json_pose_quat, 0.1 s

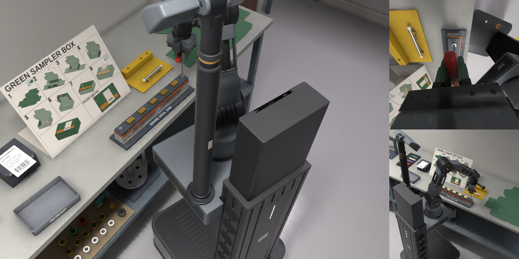R 419 -96 174, -1 0 -100, -89 -46 1, 17. Base. Camera -544 569 1168, 50 -38 -77, -59 -81 2
{"arm": {"position": [0.419, -0.096, 0.174], "rotation": [0.004, 0.856, -0.518, -0.006], "gripper": 0.017}, "base": [0.000, 0.000, 0.000]}

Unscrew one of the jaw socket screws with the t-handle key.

{"arm": {"position": [0.419, -0.095, 0.172], "rotation": [0.002, 0.866, -0.500, -0.003], "gripper": 0.001}}
